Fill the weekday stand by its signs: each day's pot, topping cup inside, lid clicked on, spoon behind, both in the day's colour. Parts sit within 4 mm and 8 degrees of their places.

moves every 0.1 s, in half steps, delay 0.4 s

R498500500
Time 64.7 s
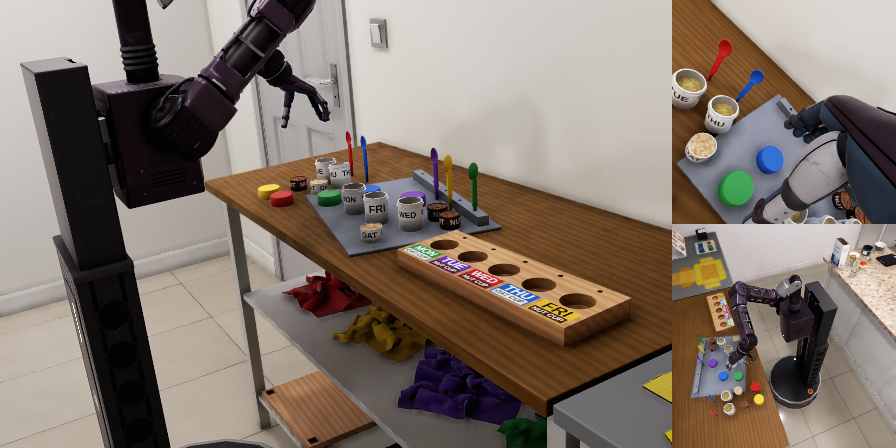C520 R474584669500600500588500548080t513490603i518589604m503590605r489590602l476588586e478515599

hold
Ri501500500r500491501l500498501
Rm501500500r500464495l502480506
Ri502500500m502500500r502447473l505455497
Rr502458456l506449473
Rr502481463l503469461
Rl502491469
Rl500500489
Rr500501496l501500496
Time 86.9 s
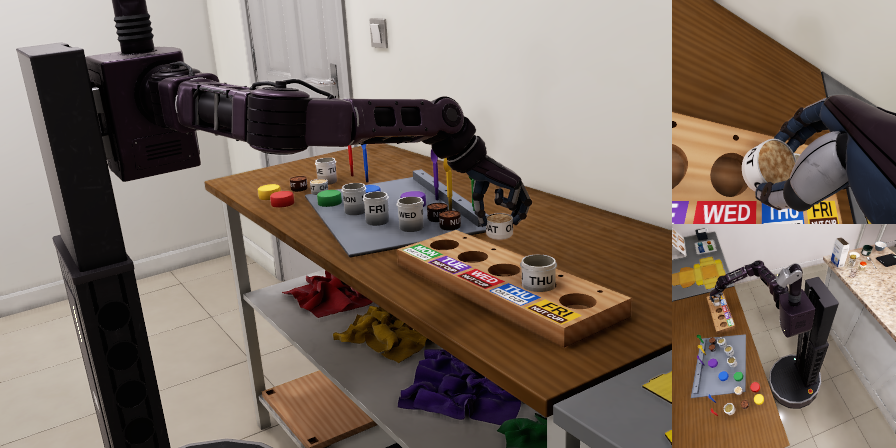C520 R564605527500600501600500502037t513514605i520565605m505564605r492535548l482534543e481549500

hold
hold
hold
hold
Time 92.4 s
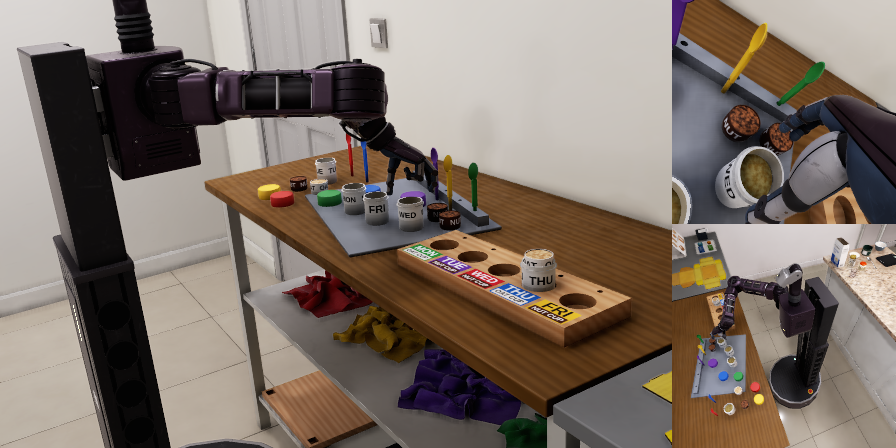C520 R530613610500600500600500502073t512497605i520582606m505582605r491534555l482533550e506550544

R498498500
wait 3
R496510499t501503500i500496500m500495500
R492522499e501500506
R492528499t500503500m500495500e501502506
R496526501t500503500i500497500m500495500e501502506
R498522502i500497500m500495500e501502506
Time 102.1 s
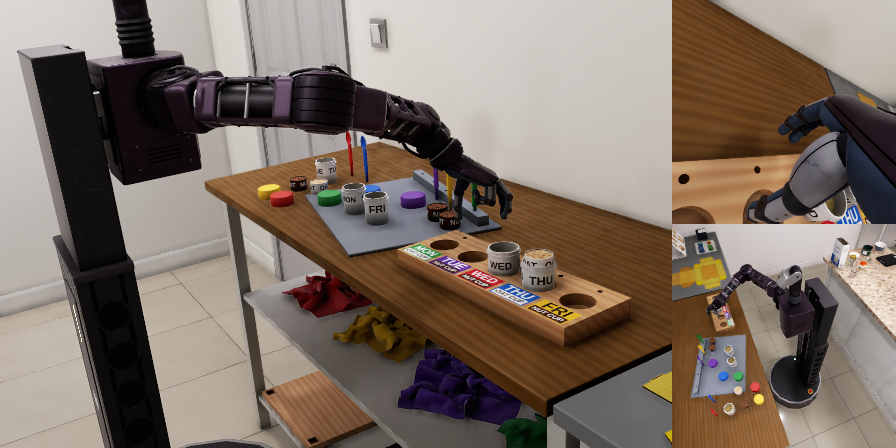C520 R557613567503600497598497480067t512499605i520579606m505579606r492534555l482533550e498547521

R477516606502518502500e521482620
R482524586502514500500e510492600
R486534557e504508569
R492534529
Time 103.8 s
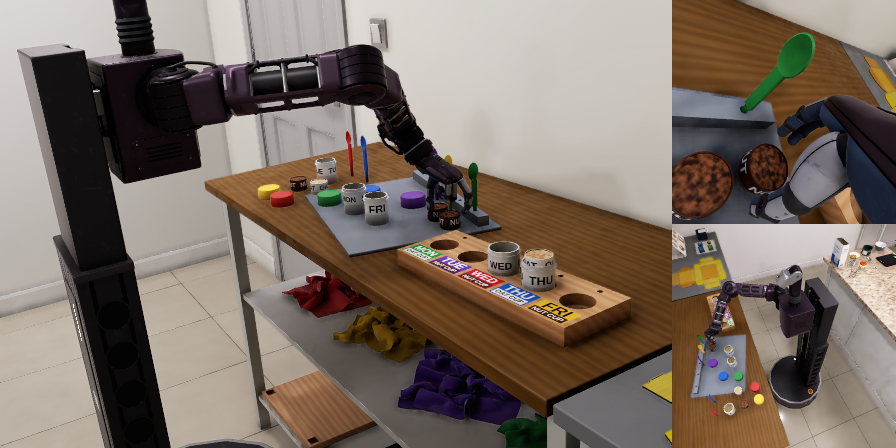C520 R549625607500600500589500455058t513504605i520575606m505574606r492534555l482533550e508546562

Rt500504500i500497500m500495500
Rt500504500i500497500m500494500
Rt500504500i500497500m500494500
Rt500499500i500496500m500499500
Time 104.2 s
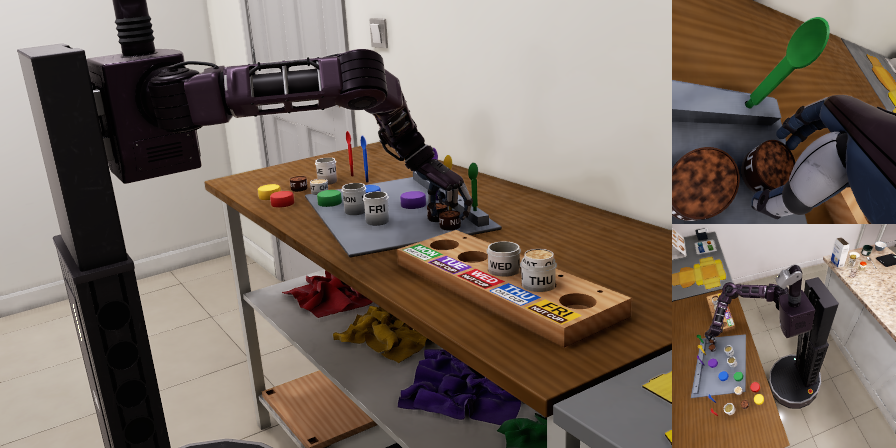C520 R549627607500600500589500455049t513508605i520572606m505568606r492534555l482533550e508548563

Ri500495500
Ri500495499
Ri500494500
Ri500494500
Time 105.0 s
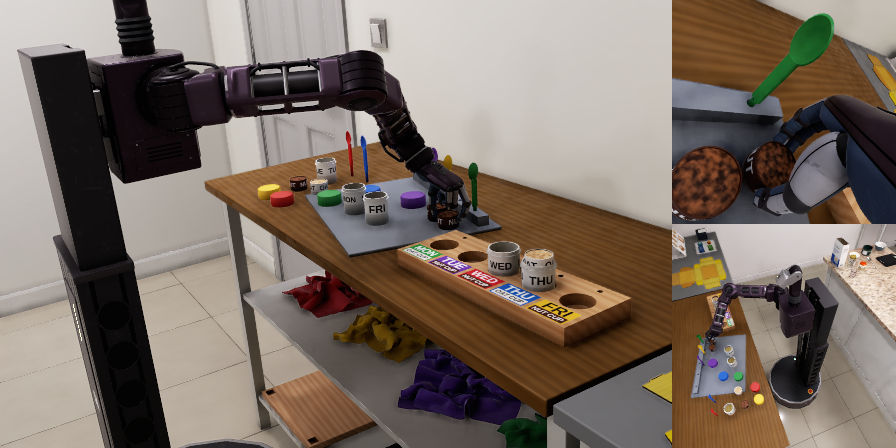C520 R549628607500600500589500455042t513509605i520563606m505564606r492534555l482533550e508548563

Rt501512499i499494499m500494498l501500498
R498490500t500508499i500494499r500500498l500500498
R498472500r500500498l500500498
R499446492m500495499r500500498l500500498
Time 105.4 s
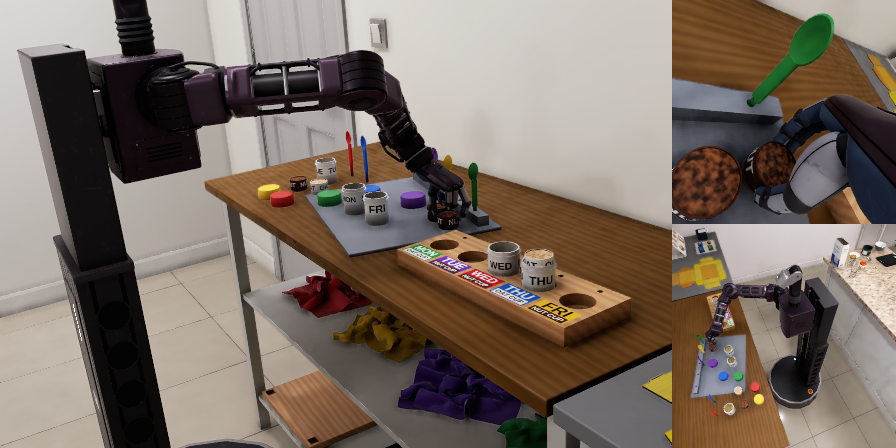C520 R549628607500600500589500455038t513512605i520563605m505562605r492534553l483533549e508548563

R501424478500498500500t500510499i499496499r500500498l500500498
R506416454500492500500
R510420427498486500500r499501498l500501498
R516436403498480500500
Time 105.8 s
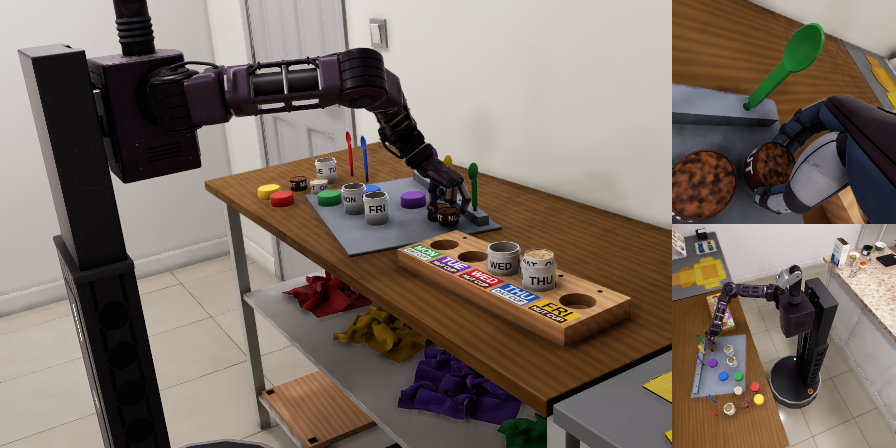C520 R550621606500600500589500455038t513511605i520562605m505561605r492533551l482533546e508545561

R518456389500474500500t501511499i500495500
R519472383500468500500t501512499m500494499r500501499l500501499
R519484381500464500500t501514498i500494499e448530367
R519492379498462500500t501513498i499494499r500501499e441544376
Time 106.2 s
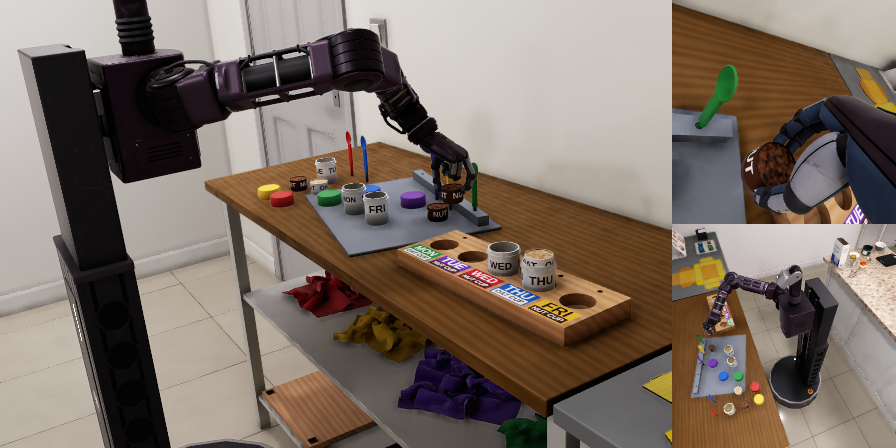C520 R552608593500600500593500463038t512511605i520562605m505562605r492534549l482534544e505536545

R522496376498462500500m499493498r500501499e437538392
R521500378498464500500e438530412
R521502380500466498500e440530427
R519504383500470498500
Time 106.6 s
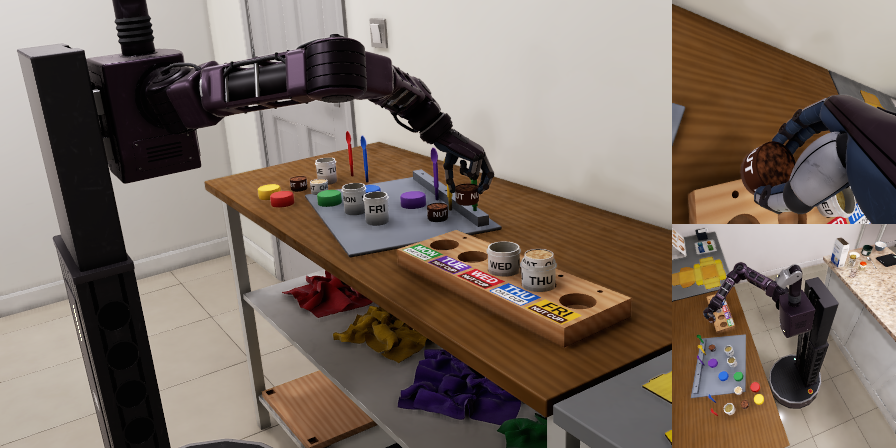C520 R556604570500600500599500485037t513512604i520562605m506562606r492535548l482535543e496540519

R517506395498476498500
R513512421498484500500
R509520453
R503520476
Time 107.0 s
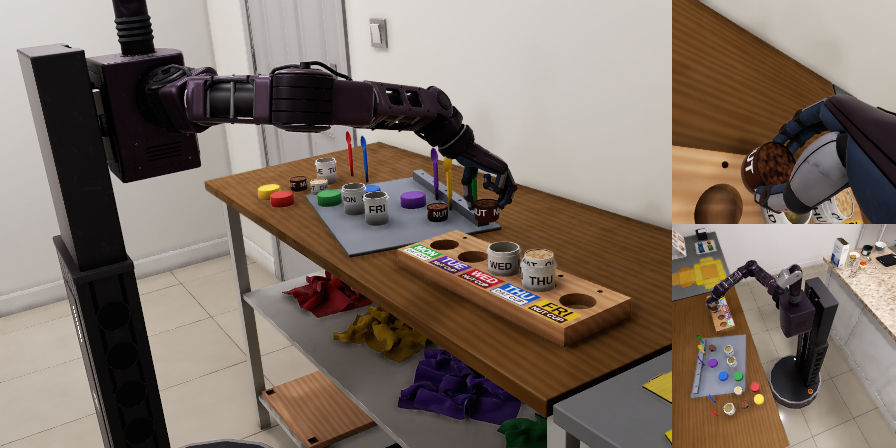C520 R561605543501600501599499510037t513512604i520562605m505562605r492536547l482535543e484546504

hold
hold
hold
hold
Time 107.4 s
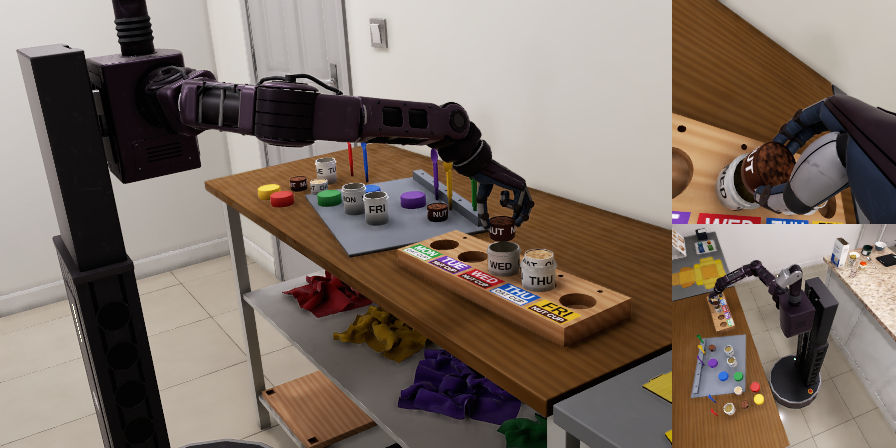C520 R563608534500600500599500515037t513512604i520562605m505562605r492536547l482535543e481548501

hold
hold
R499498504
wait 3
R498506502500498498500
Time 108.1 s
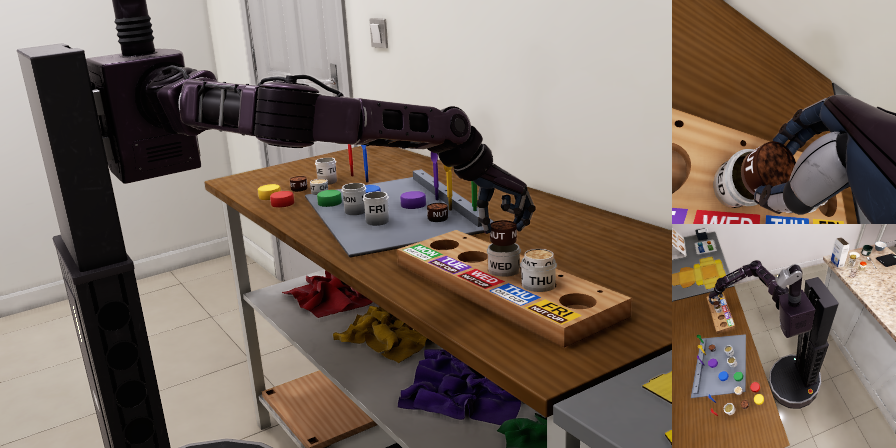C520 R563608534500600500599500515037t513512604i520562605m505562605r492536547l482535543e481548501

R496514501498498498500
R496522501t499512499
R498522502
R498520502
R498518502t500509499i500496499m501495498
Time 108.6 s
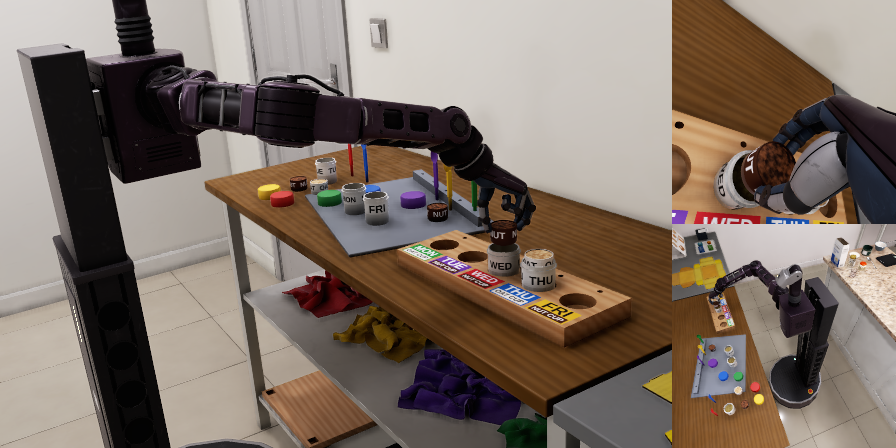C520 R563609534501600500599499516037t513512604i520562605m505562605r492536547l482535543e482548501

R498512502t501509499
R498510502
hold
hold
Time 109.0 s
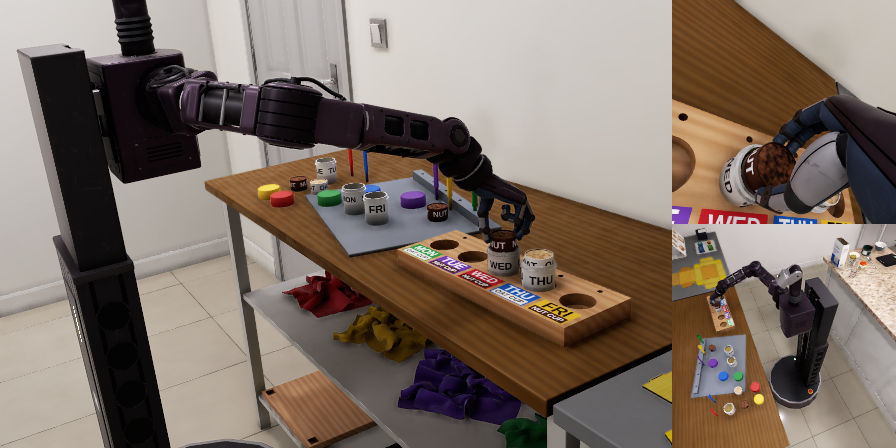C520 R563614534501600499599499516038t511511605i520562605m505561605r492536547l482535543e482548502

hold
Rt501507499i499497499m500497499
R500500502t500502500i500499500m500499500
Rt500499500i500501500m500501500
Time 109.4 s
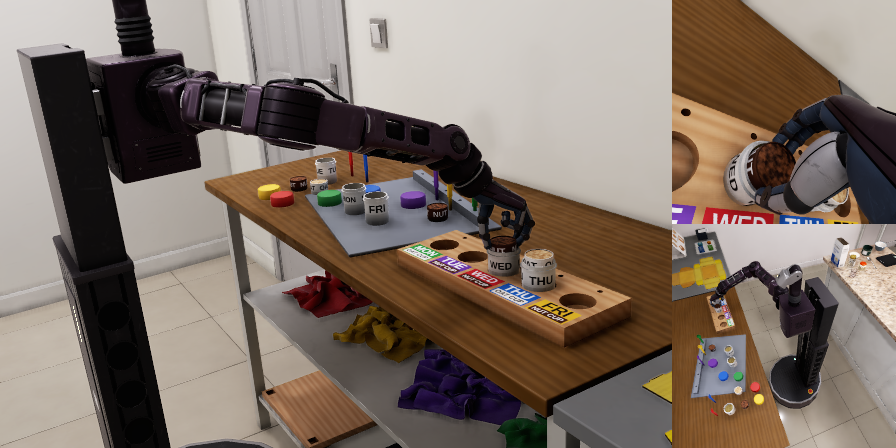C520 R563616534501600499599499516038t512511605i520562605m506561605r492536547l482535543e483549502

R498496502t500497500i500503500m500503500
R498486502t500495500i500505500m500505500
R495476505t500485499i500518500m500518500r500500503l500500501
R482470524t500487500i500518500m500518500r500499503l500499505
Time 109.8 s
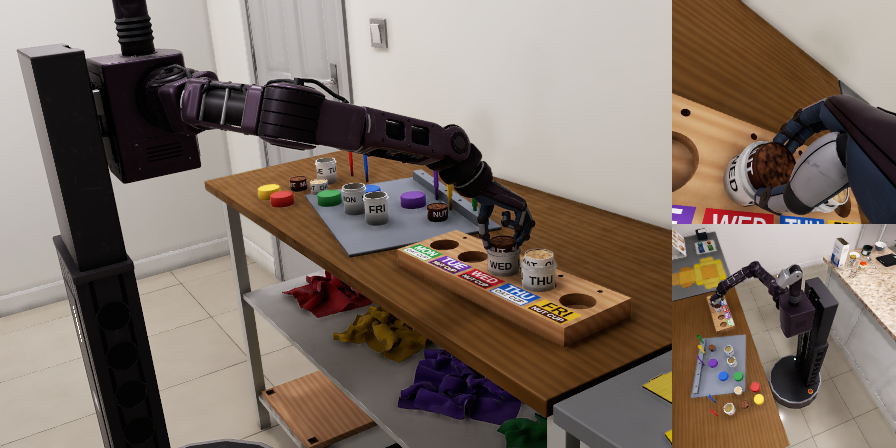C520 R563616534501600499599499516040t512510605i520562605m506562605r492536547l482535543e483549503

R465472546500498500500t501492500r500500504l500499504
R445480571500494500500r500500503l500499502
R433488587500488500500r500500503l500500501
R428494597500486500500l500500501
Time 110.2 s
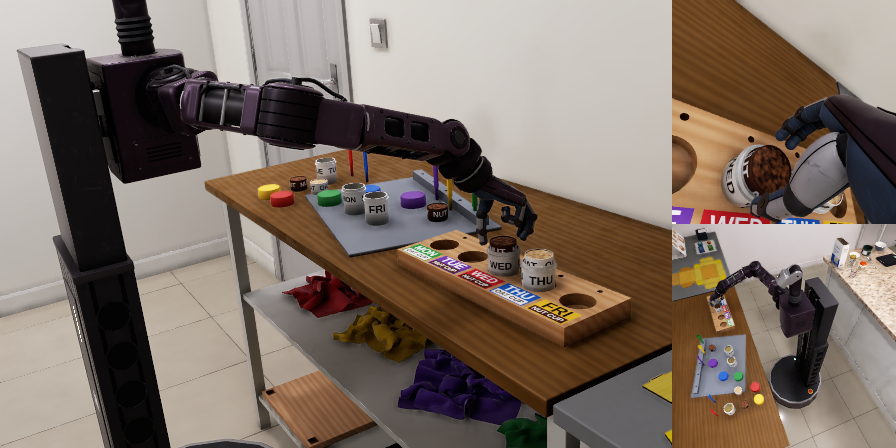C520 R561611536501600499599499516072t512496604i520580605m506580605r492535550l482534546e482548501

R427498599500486500500r500500502
R427500599500484500500l500500501
R425500600502482502500r500499502l501499502e520490519
R427500599502480502500e526486528
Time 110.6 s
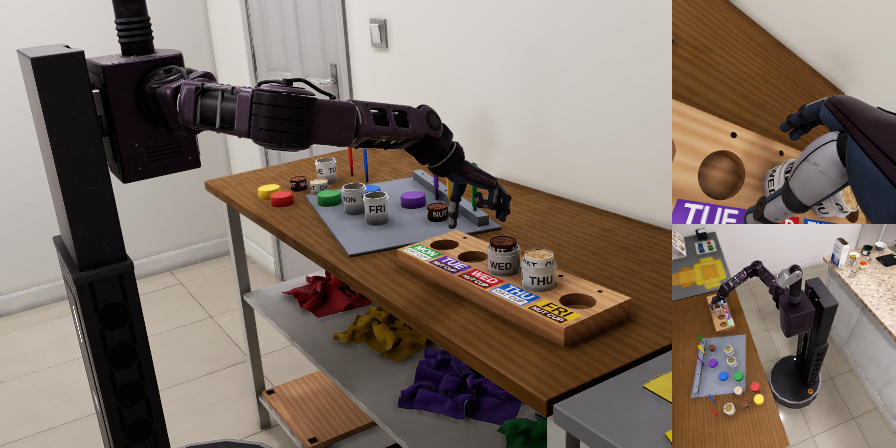C520 R549609553502600499597498523075t513495605i520583605m506583605r492535553l481534548e480548500

R427500599500480502500e537486538
R427500599500480500500e539490540
R428500597500480500500
R425500598502478502500
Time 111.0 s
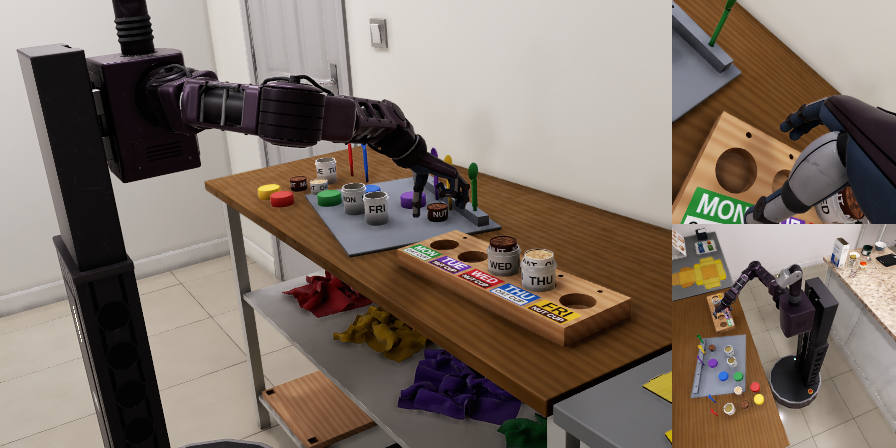C520 R536609570502600500594499533075t513495605i520583605m506583605r492534555l482533550e484547504

R425500598500478502500
R425500598500478502500
R425500598500478500500e548494588
R427498601502478500500e545492597
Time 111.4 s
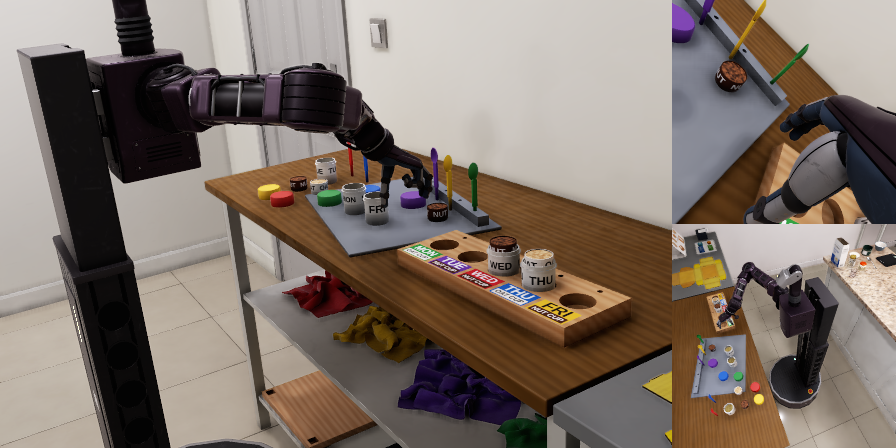C520 R520609591501600500588499548075t513495605i520583605m506583605r492534555l482532550e493545514

R425500600500476500500e539496607
R427500599500478502500e533496610
R426500597500478502500
R425498598502478500500
